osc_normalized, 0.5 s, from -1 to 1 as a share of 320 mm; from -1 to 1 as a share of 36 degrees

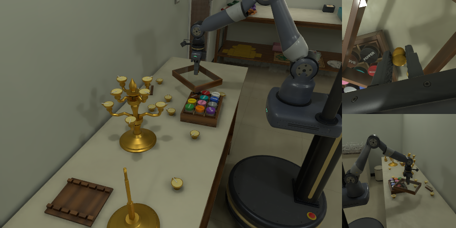R 559 -38 149, 0 -1 -100, 4 -100 1, 23. Base. Camera 321 1194 729, 24 -79 -57, -96 -30 0

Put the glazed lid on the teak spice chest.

[-0.134, 0.294, -0.003, -0.001, -0.008, -0.905, 0.77, 0.000, 0.000, 0.000]
